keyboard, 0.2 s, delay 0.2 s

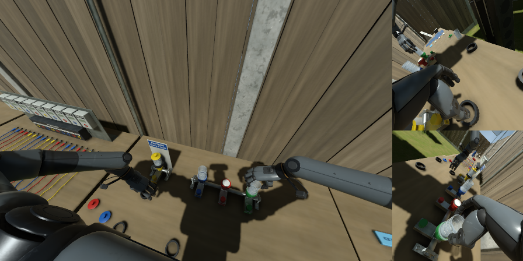R 284 612 275, 0 100 1, -95 0 32, 45, tips 16 17 123, 26 78 125, 6 78 125, -15 73 121. L -269 700 271, 0 100 0, -94 0 35, 69, tips 17 -4 124, 27 -90 125, 6 -90 125, -16 -89 121. Base. Camera 777, 0 68 73, 100 0 0

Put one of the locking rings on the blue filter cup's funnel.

R> a17 r26 s5 q1 z24 thumb 0 -2 0 index 0 2 0 middle 0 2 0 ring 0 2 0 L> a2 f6 w3 e1
